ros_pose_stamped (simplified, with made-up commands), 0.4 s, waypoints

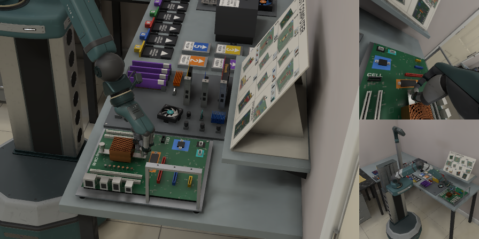R 495 533 57, 0 0 -100, 65 76 0, 3, tips 12 34 125, 17 58 126, 7 45 70. Base. Camera 1637 797 1040, -79 -11 -60, -16 99 2
pose: {position: {x: 0.4953, y: 0.5331, z: 0.0572}, orientation: {x: 0.346, y: 0.938, z: 0.001, w: 0.000}}
gripper: {position: 0.0030}
thumb: {thumb_x: 0.0122, thumb_y: 0.0335, thumb_z: 0.1248}
index: {index_x: 0.0172, index_y: 0.0580, index_z: 0.1259}
middle: {middle_x: 0.0065, middle_y: 0.0450, middle_z: 0.0695}
base: {forward: 0.0000, left: 0.0000, turn_left: 0.000}

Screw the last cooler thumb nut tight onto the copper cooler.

pose: {position: {x: 0.4944, y: 0.5334, z: 0.0571}, orientation: {x: 0.346, y: 0.938, z: 0.001, w: 0.000}}
gripper: {position: 0.0109}
thumb: {thumb_x: 0.0155, thumb_y: 0.0282, thumb_z: 0.1249}
index: {index_x: 0.0154, index_y: 0.0628, index_z: 0.1259}
middle: {middle_x: 0.0065, middle_y: 0.0449, middle_z: 0.0686}
